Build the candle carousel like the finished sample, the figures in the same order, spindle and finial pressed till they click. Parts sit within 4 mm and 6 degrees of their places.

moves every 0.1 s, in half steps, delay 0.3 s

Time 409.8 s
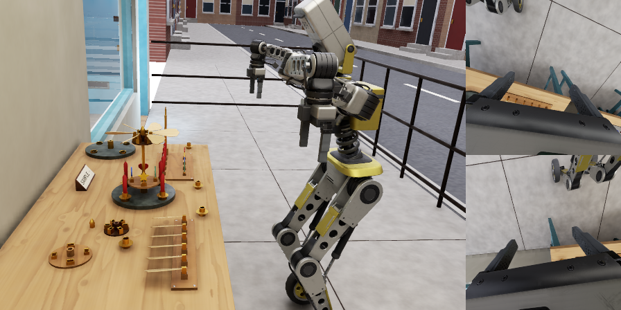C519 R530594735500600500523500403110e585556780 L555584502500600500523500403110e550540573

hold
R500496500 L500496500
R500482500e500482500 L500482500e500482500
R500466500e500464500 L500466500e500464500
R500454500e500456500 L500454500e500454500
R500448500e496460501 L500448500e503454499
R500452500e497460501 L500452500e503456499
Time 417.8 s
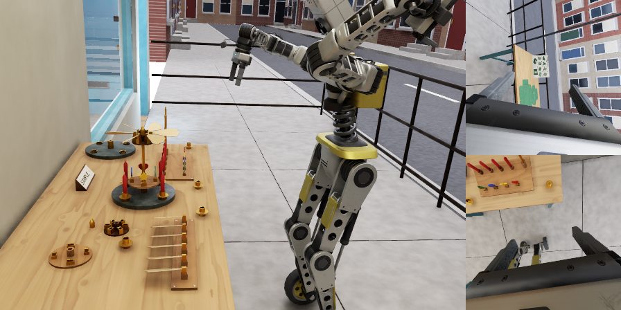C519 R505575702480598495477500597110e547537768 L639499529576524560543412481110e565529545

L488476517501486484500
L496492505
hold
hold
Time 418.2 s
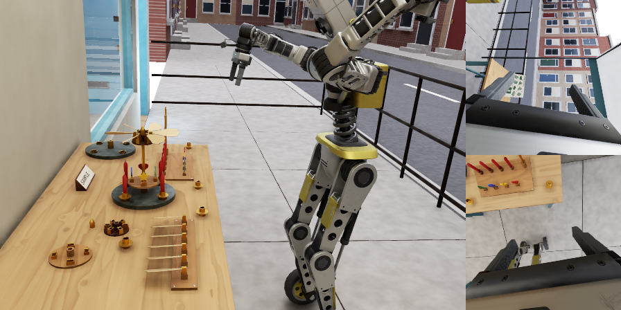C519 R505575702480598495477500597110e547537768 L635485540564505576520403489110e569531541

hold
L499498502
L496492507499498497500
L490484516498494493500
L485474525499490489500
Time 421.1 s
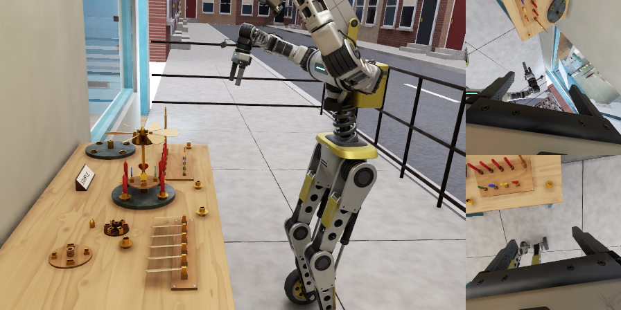C519 R505575702480598495477500597110e547537768 L511504592461561569426435516110e574528538

L458598479463494485500e484492516
L466590476465494486500e487492514
L475578475468496489500e487492513
L481566475472498490500e490494511
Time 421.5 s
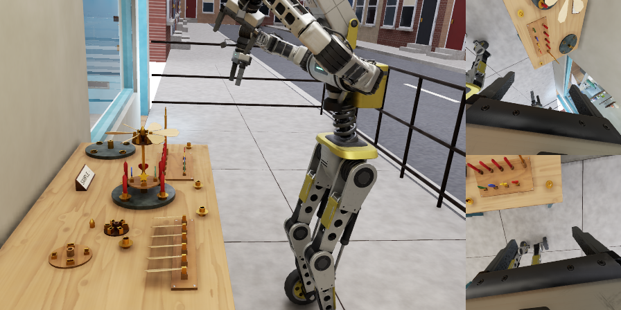C519 R505575702480598495477500597110e547537768 L500525591466580549419449528110e570526542

L486556474475498492500e490494509
L489546475479500493500e493494508
L494538481483500494500
L496528486487500495500
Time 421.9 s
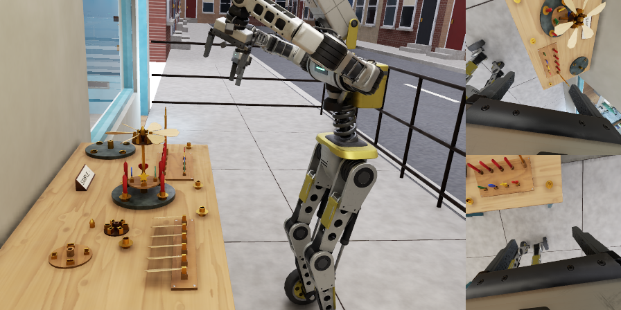C519 R505575702480598495477500597110e547537768 L493544585474593525413466537110e567525545

L497516490491500497500
L500508494
L501502498
hold
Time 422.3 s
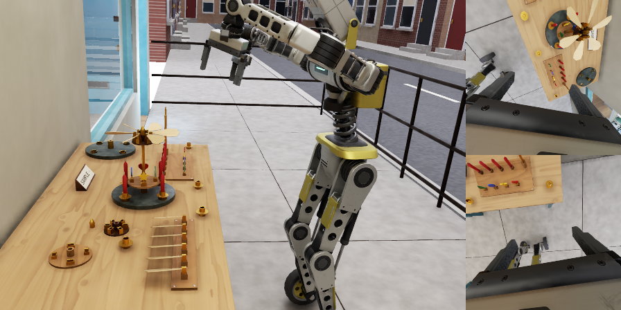C519 R505575702480598495477500597110e547537768 L492551581478597513412474540110e566524546

hold
hold
B505500500
B515500500
B528500500
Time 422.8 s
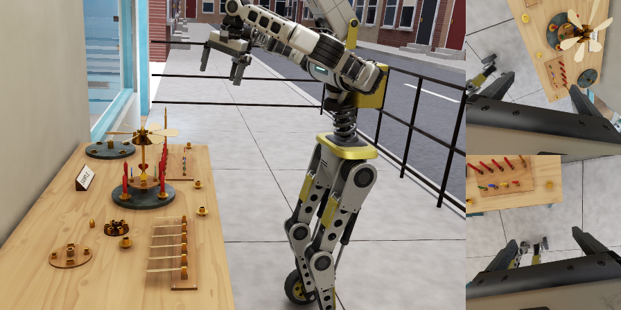C519 R505575702480598495477500597110e547537768 L492552580478597512412475540110e565524546

B539500500
B549500499
L498502499 B556500499
B562500500
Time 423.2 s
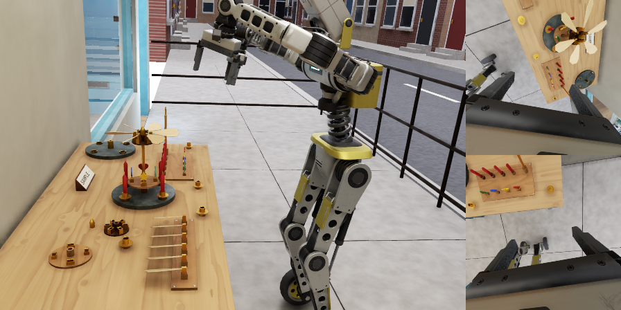C519 R500575701479598495477500597110e541537766 L487551579478597512412475541110e560524545

B565500500
B566500499
B564500499
B561500500
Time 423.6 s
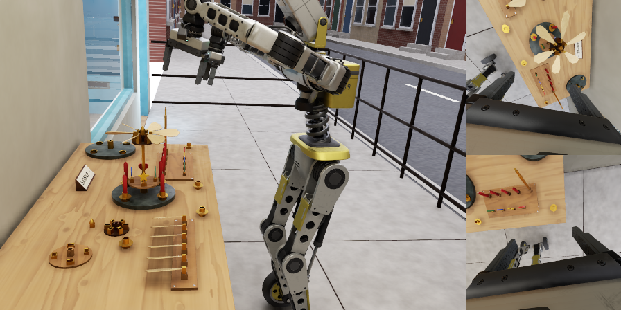C519 R473575695480598495477500597110e519537761 L460551573478597513412475541110e537524539

B555500500
B547500500
B538500500
B527500500
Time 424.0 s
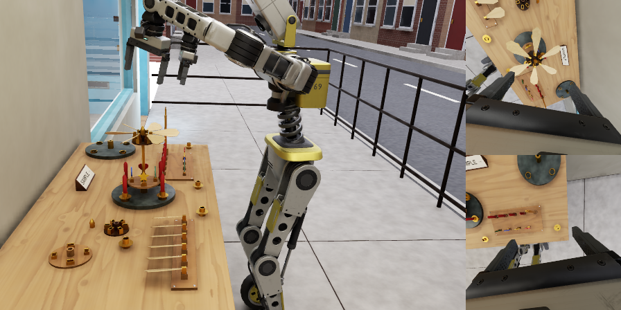C519 R446575688480598495478500597110e491537755 L432552567478597513412475541110e509524533

B516500499
hold
hold
hold
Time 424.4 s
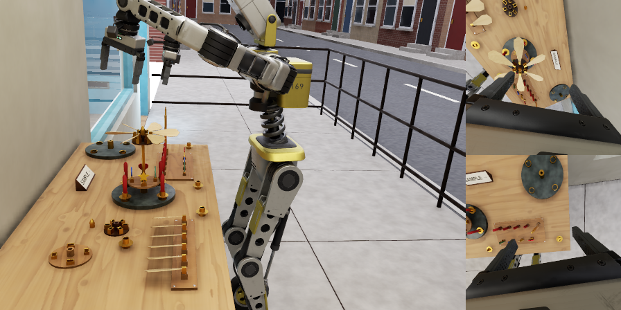C519 R431575685480598495478500597110e475537751 L417552563479597513412475541110e492524529

hold
hold
hold
hold
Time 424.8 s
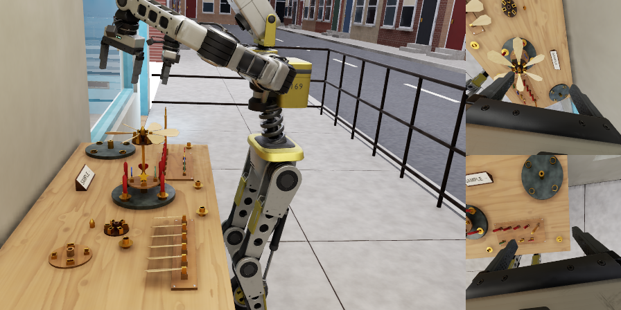C519 R431575685480598495478500597110e473537751 L418551564478597513412475541110e491524529

R480522497500500500460
R457548496500500500460
R436572495500500500460
R422586493500500500469
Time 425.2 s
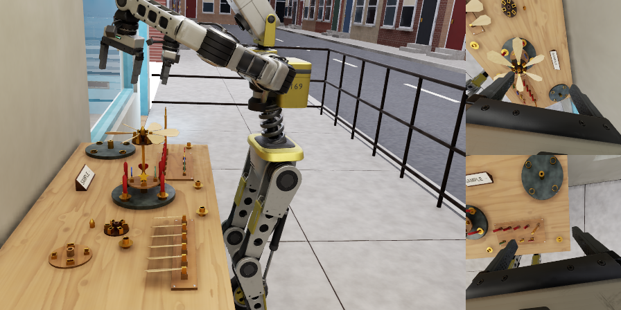C519 R431575685480598495478500597110e473537751 L417552564478597513412475541110e491524529

R414594492
R412596491
R412598491e455520459
R412596491
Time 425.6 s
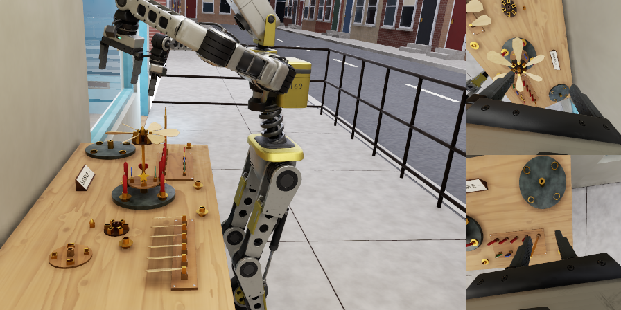C519 R416592684480598495478500597046e468540747 L417552564478597513412475541110e491524529

R410596492
R410596491
R414594492
R420588492
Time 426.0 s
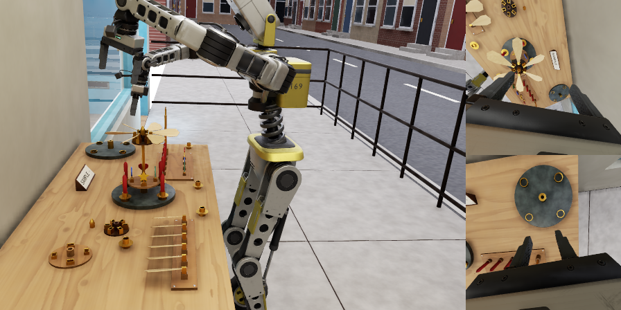C519 R397612682481598496478500597046e457545738 L417552564478597513412475541110e491524529

R441574493
R466554495
R484528499
R494508500
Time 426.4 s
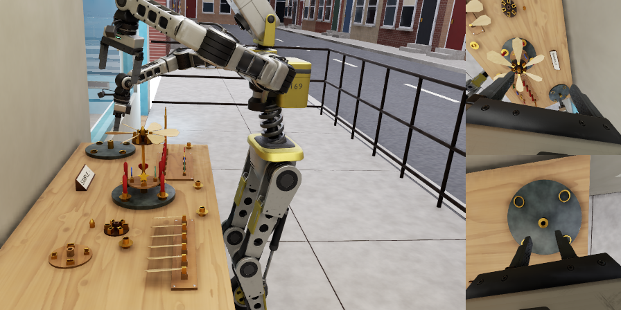C519 R380632680481598496478500597046e448555723 L417552564478597513412475541110e491524529

hold
hold
hold
R496522501
R492544499
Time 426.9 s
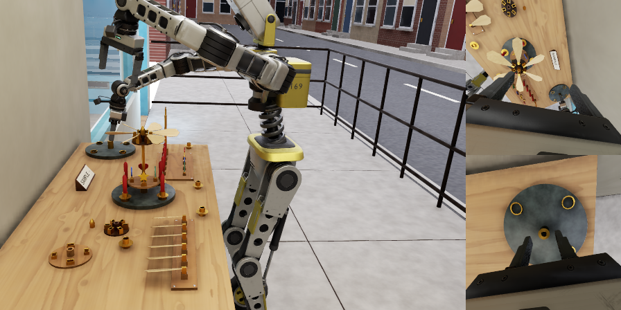C519 R377638680480598495478500597046e446559718 L417552564478597513412475541110e491524529

R492548499
R492534497
R496516499
R498504499501500503460
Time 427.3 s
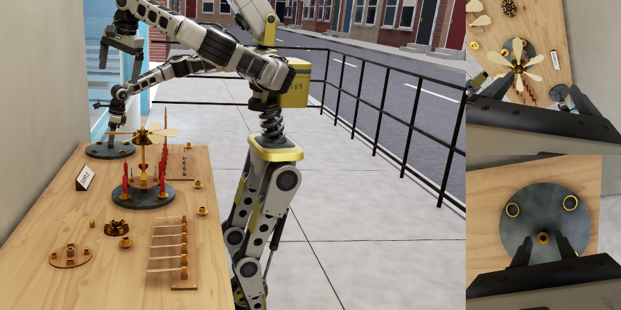C519 R376644680480598495478500597046e445562716 L417552564478597513412475541110e491524529

R500500500501500503460
R500500500500500500460
R501500498500500500490
R501496498500500500490
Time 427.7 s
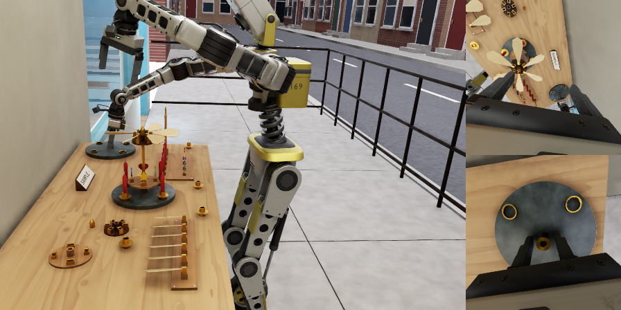C519 R375647680479598496478499597026e445565713 L417552564478597513412475541110e491524529

R504476495500500500490
R510458484
R522452448
R538464414e492472491
